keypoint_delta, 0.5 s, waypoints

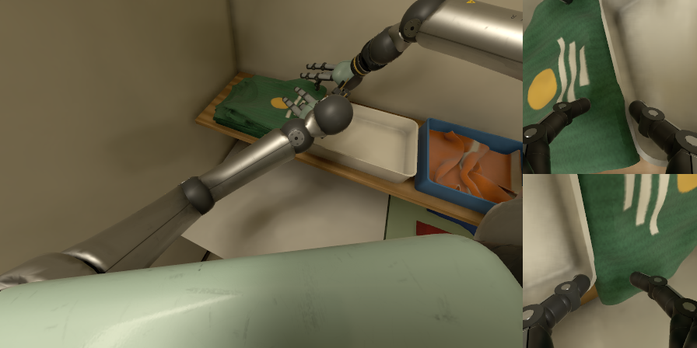R 229 414 595, -34 84 42, -78 -50 38, 39, tips 0 -29 145, 23 102 129, 0 28 146, -23 103 129. L 156 415 449, 7 71 70, 63 51 -58, 38, tips 0 29 145, 23 -102 129, 0 -27 146, -23 -102 129. Base. Head -6 59. Camera 1652, 0 86 52, 100 0 0

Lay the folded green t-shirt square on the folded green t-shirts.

R500497500497498501504503498t500501500i500500500m500499500r500500500 L499497500507503496500500502t500500500i500500500m500500500r500500500 B500500500
